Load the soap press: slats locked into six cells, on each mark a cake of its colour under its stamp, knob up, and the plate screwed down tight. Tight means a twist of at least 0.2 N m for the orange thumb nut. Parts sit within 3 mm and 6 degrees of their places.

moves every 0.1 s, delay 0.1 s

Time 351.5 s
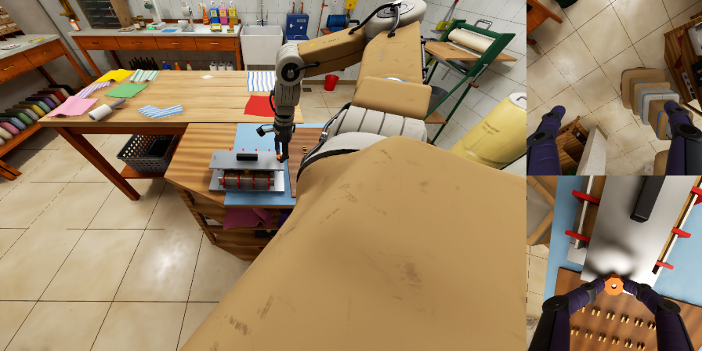C550 R512614366500600499473500596022t500480645i500519646e559522353 L385556195500600500551500586126t500575646i500426647e418479149 E440550

R501499499500466501500
R501498499500457500500t500498500
R501498498501450500500t500499500i500502500
R500498498501445500500i500502500
R501498499500445500500e494490500
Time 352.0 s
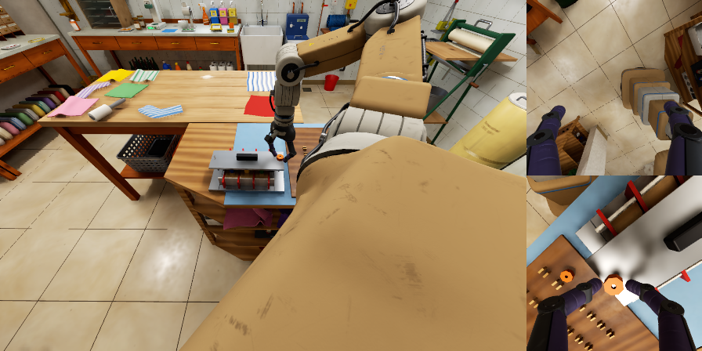C550 R512615366500600499419500559031t500475646i500523646e558520353 L385556195500600500551500586126t500575646i500426647e418479149 E440550

R501498499500444500500
R501498499500444500500i500501500
R501498498500445500500
R501498498500446500500
R501498498500444500500
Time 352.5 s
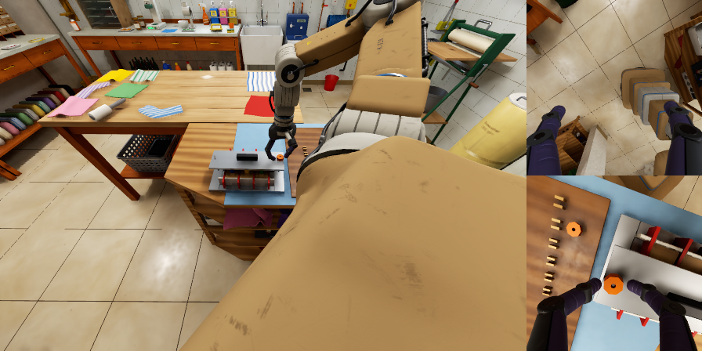C550 R512615366500600500406500466033t500475646i500525646e556516353 L385556195500600500551500586126t500575646i500426647e418479149 E440550

R501499498500444500500
R501498499500444500500
R500498499500445500500e492490499
R500498499500446500500
R501499498500444500500
